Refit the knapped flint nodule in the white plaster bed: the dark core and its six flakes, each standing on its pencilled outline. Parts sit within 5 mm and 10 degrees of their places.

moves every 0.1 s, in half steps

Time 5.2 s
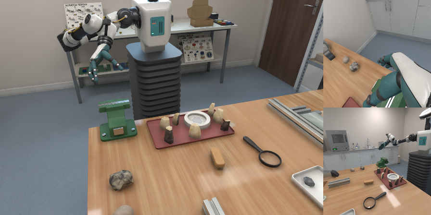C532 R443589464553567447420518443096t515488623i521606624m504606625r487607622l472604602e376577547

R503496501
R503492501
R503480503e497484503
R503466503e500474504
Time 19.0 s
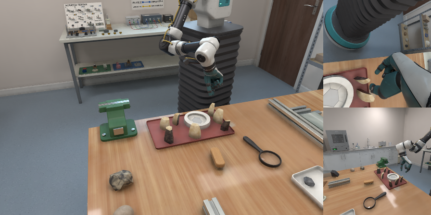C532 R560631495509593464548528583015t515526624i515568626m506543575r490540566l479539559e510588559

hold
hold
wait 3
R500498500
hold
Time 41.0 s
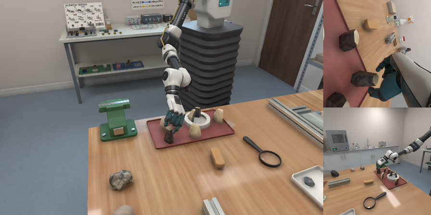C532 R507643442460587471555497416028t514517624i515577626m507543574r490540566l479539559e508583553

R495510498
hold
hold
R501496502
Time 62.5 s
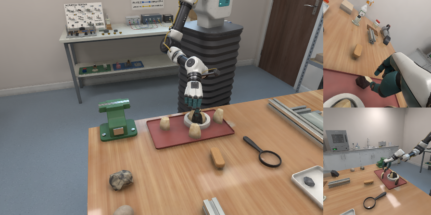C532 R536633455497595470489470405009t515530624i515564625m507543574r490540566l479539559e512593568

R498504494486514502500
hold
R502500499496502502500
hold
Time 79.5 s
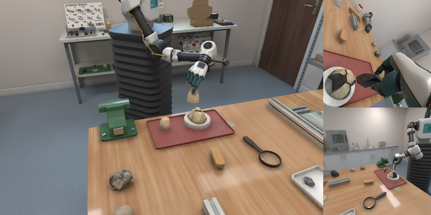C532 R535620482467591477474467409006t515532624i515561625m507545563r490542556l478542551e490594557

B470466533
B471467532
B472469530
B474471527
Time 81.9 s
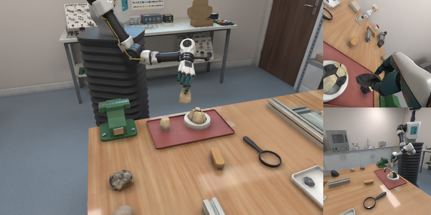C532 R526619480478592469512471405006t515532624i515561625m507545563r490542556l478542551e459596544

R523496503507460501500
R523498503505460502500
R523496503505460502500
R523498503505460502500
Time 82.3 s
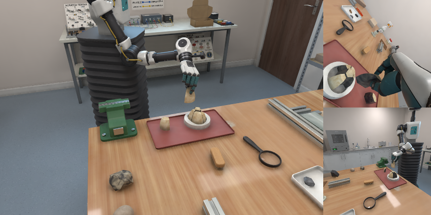C532 R531619480485594468538476411006t515532624i515561625m507545563r490542556l478542551e455597544

R523498503507460501500t502516495r499501499
R523500503508460503500
R523498503506460504500
R524500505504460505500
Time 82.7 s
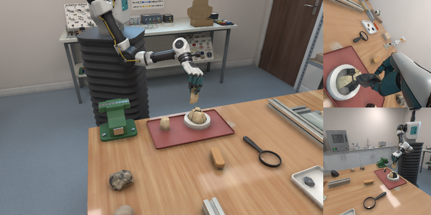C532 R536620480491595469559480422006t515532624i515561625m507545563r490543556l478542551e453598541

R524500505504460505500
R525500503504460505500
R525500503504460505500
R523502503504460505500
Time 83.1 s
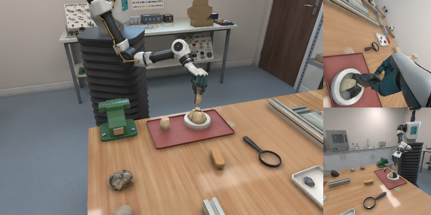C532 R542621481496595470582486444006t515532624i515561625m507545563r490543556l478542550e452598537

R523502503504460505500
R523502503504460505500
R523504503502462506500
R523506503503462507500
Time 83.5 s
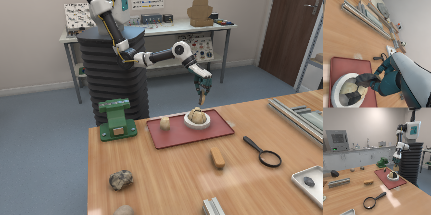C532 R547622481500596472594490468006t515532624i515561625m507545563r490543556l478542550e453597532

R521508504503460507500
R521506504502460506500
R520510502500460506500
R520512502500460506500
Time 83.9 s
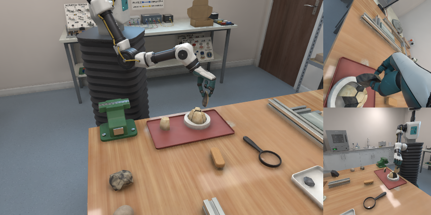C532 R552625481503596474600496495006t515532624i515561625m507545563r490543556l478542550e456594526

R518516501500462506500
R513520501500466506500
R509522501498470505500
R503528501499476503500
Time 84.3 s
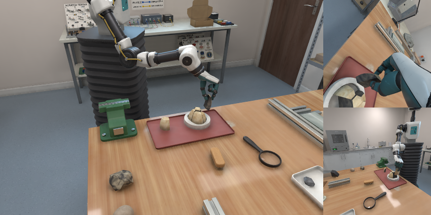C532 R555630481504597474598501519006t515532624i515561625m507545563r490543556l478542550e459591522

R496534502499484503500
R493532499501490502500
R491524499
R494510500
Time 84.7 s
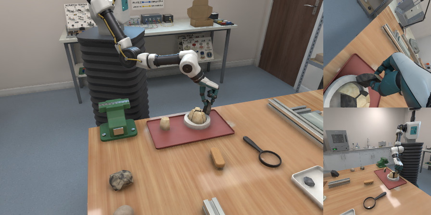C532 R554637480505597475596502528006t515532624i515561625m507545563r490543556l478542550e459591520

hold
hold
R502496499498502501500
R504498494
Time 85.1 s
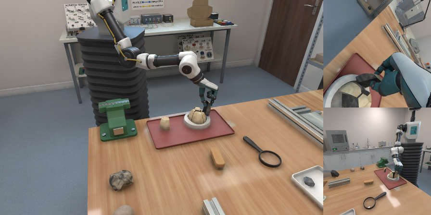C532 R554637480505597475596502527006t515532624i515561625m507545563r490543556l478542550e459591520

R497502493
R484504494
R481506497
R482504499
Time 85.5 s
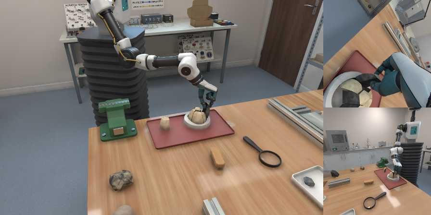C532 R552639479504597474596503527006t515532624i515561625m507545563r490543556l478542550e457591519

R489504500
R494504500
R496506502
R496508502
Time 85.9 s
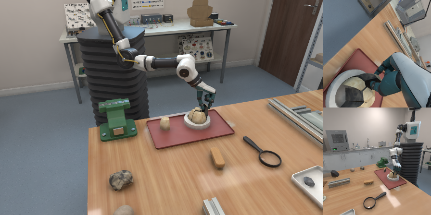C532 R551641478505597474596502527006t515532624i515561625m507545563r490543556l478542550e456592519

hold
hold
hold
R502496504t501512496i502490497
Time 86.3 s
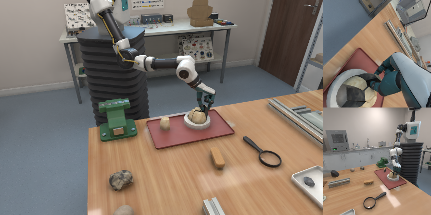C532 R551642478505597474596503527006t515532624i515561625m507545563r490543556l478542550e456592519

R502496504499500503500t500504499i500497499
R503492503496500512500t500499500i500501500
R501486502493500525500t500497500i499503500
R496482502491500530500t500496500i500503500
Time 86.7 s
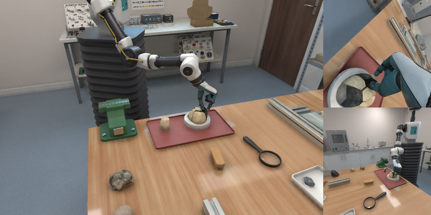C532 R551641478494596472595514527009t515530624i515563626m507545563r490543556l478542550e461590520

R485484500490500532500m500500501r500500501l500500501
R475484497490500532500m500500502r500499502
R471486493490500532500i500501500
R479482496493500520500l500499501
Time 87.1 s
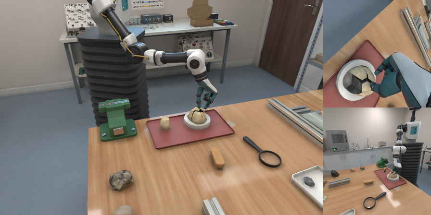C532 R546638477474590465590536525011t515529624i515565626m507545565r490542557l478542552e468586522

R489476500t500496501m500499501r500500501
R487470501498494501500t500499500m500498504r500500503l501498503
R474472500500486500500m500499503r500500504l502497503
R451480497502476499500t500501500r500499503l501498503
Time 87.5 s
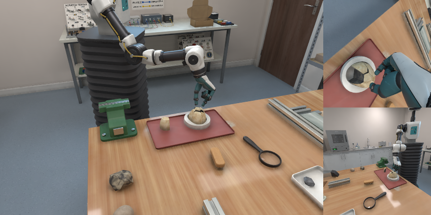C532 R542633476475590463588537530012t515528624i515566626m507543568r490542561l479539555e466587521

R436486492501468497500m500500502r500500502l501499503
R424490490501462497500r500500502
R422492489501460497500m499500502r500500502
R423494491503460497500m499500502r500500502l500500502
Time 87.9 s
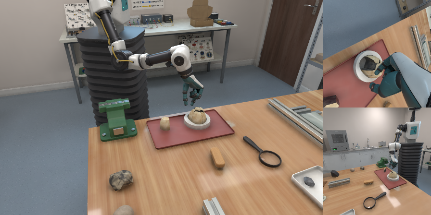C532 R528632474487590459578535552011t515528625i515566626m506543570r490541563l479538557e450593514

R423498491504460498500m500500502r500500502
R423498491504460498500m500500502
R424500489504460498500m500500502l500501501
R424502489504460498500m500500502r500499501
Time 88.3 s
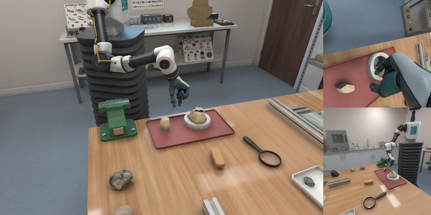C532 R513633472500591459561533572011t515528625i515566626m506543572r490541565l478539559e431591503

R428502489504462498500m500500502
R438504491504468498500m500501502r500499501
R449506493504474498500
R462512492502480499500
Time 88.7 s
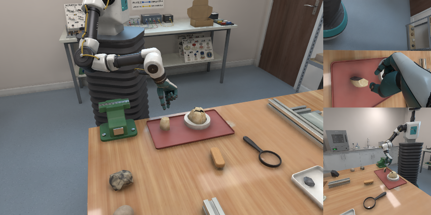C532 R502634470510592461544531584012t515528625i515566626m506544574r490540566l478539559e415583491

R475514493502486499500
hold
hold
R501498502
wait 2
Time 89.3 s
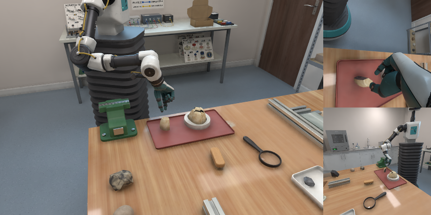C532 R500636469512592463541530586012t515528625i515566626m506544574r490540566l478539559e412580489

hold
hold
R501498502
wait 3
R504506498t500493500i500506500
R504514494
R503518492
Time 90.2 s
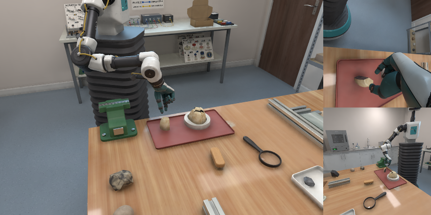C532 R500638468512592463541530586019t515523625i515570626m506544574r490540566l478539559e413582490

R503520492500498500500
R504530490
R506538484
R505534487
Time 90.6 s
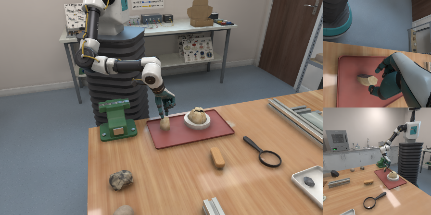C532 R501644466512592463540530587021t515521625i515572626m506544574r490540566l478539559e416584493

R504524490
R503512497
hold
hold
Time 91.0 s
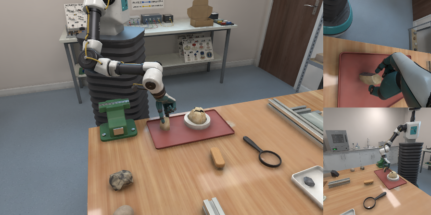C532 R501648464512592463540530587021t515521625i515572626m506544574r490540566l478539559e418586494

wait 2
Rt500506500i499494500
hold
Rt500506500i500494500
Rt500505500i501493500
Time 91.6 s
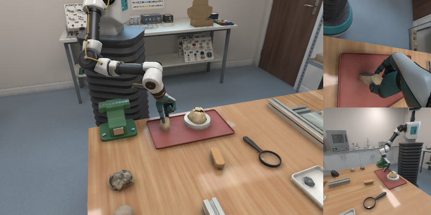C532 R501648464512592463540530587013t515527625i515566626m506544574r490540566l478539559e418586494

Rt500505500i501493500
Rt500500499i500495500
Rt501506498i501494498m500500499r500500499
Rt501512497i502489496m500500497r500500497l501500498
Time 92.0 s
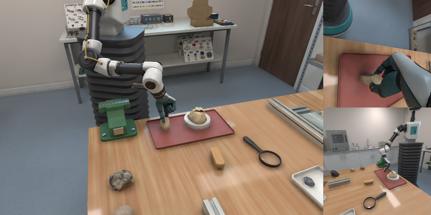C532 R501648464512592463540530587011t515527624i515563626m506544574r490540566l478539559e418586494

Rt501516496i502486495
R501492502i502486495m500500497r500500497l501501497
R501488502500502500500t501516496i502485495m500500497r500500497
R507484506502512499500m500500497l501500498
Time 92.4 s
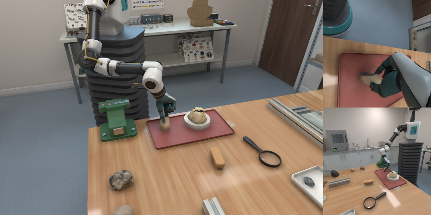C532 R501647464512592463540530587009t515529624i515562626m506544571r490540563l479540557e418585494

R514482512504526498500m500500497r500500497l500500498
R520484518506534498500
R523486519507538497500m500500497r500501497l500500498
R523486519507540495500
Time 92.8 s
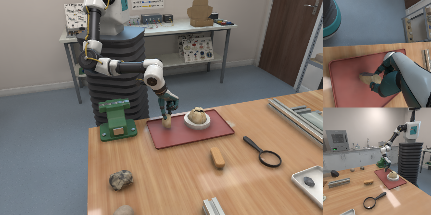C532 R505645467506593464558526577009t515529625i515562626m507544567r490540559l479540554e418587495

R523486519506542493500m500500497r500501498l500501498
R523488519506540493500
R523490519506540493500m500500497r500501498l500501498
R523488519504540494500
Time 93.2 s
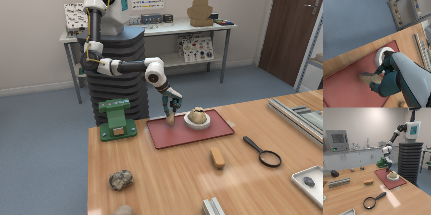C532 R508643470500595468576521561009t515529625i515562626m507544564r490541557l478541552e419589499

R521488519504540494500
R520488518503540492500m500501500r499502499l500501500
R520490518503540492500
R521490519503540492500
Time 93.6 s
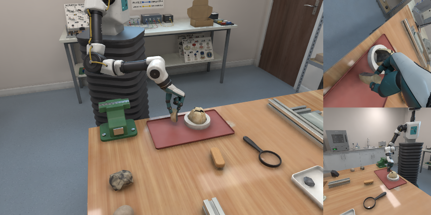C532 R513641473496596472592515535009t515529625i515562626m507545563r490543556l478542551e420593505

R523490519502540490500
R523490519501540491500
R523490519501540491500
R521490519499540492500
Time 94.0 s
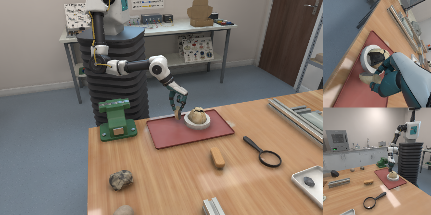C532 R517640476494596474599509512009t515529625i515562626m507545563r489543556l478542551e423598514

R520490518499540492500
R520490518499540492500
R523490519499540492500
R521492519499540492500
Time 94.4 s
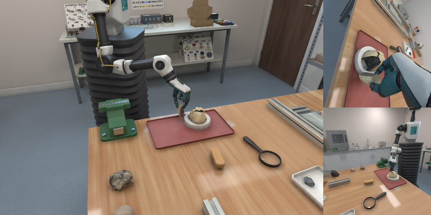C532 R522639480493597476598502480009t515529625i515562626m507545563r489543556l478542551e429601525

R521490519497540493500
R520490518497540493500
R521492519495538493500
R520494518495536493500
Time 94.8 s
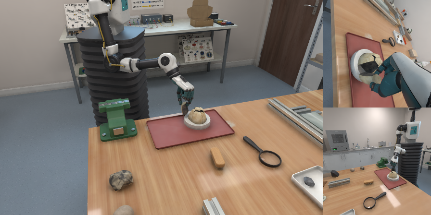C532 R526638483492597477589497454009t515529625i515562626m507545563r489543556l478542551e436602535

R517494515495532493500
R514496512496526495500
R509498507497518497500
R506500504499510498500
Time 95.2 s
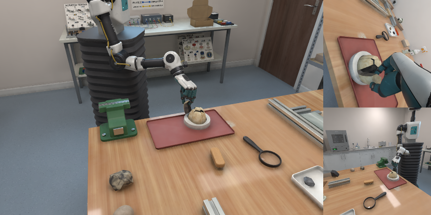C532 R529638485490597476579493439009t515529625i515562626m507545563r489543556l478542551e441602541

hold
hold
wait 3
R497496503
hold
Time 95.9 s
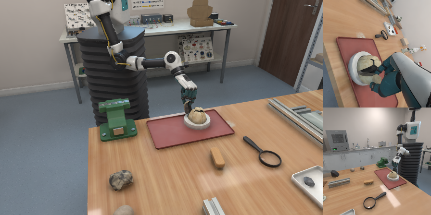C532 R529638485491597477578492437009t515529625i515562626m507545563r489543556l478542551e441602541

hold
hold
R507498497
R514502492
R515504489
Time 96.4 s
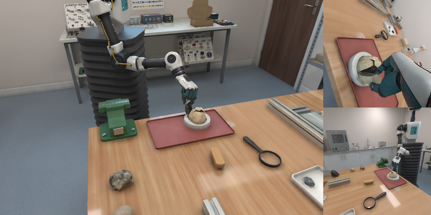C532 R530638485491597477578492437009t515529625i515562626m507545563r489543556l478542551e442601540

R511506491
R507504495
R504504498
R501506502
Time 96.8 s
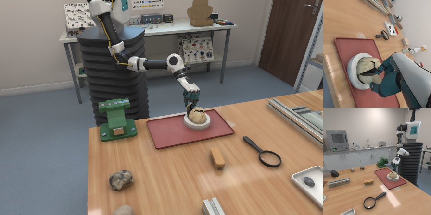C532 R532640483490597477578493437009t515529625i515562626m507545563r489543556l478542551e444601539

R501506502
hold
hold
hold
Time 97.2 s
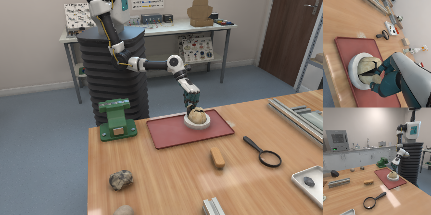C532 R532642483490597477578492437009t515529625i515562626m507545563r489543556l478542551e444601539

R497496503t501512497i502489497
R497496503498500496500t500504499i500496499
R497496503493500488500t500499500i500501500
R497494503484500478500t500497500i500503500
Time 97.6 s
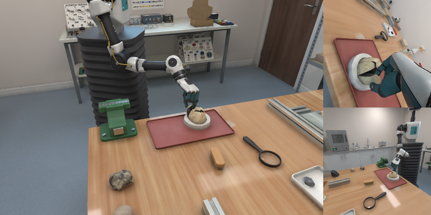C532 R532642483495596474577486438010t515529625i515563626m507545563r489543556l478542551e442601540

R497492503480500474500t500496500i500504500
R499494503480500472500t500497500i500504500m500500502r500499502l500499501
R500494500480500472500t500499500m500501504l500500503
R502498499480500472500m500499506r500498506l501498505
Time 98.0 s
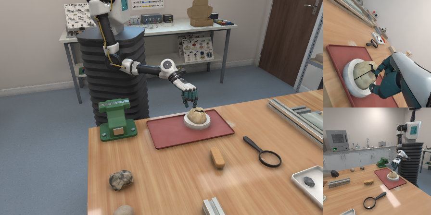C532 R533641483511592462573466440016t515525625i515567626m507545565r490542557l478542552e434603542

R504496498480500472500t500501500m500497505r500499504l502497504
R504498498479500470500m500498505r501497504l501498504
R506500498481500469500m499500505r501498503l501499503
R506500498482498473500r500499503l500500502
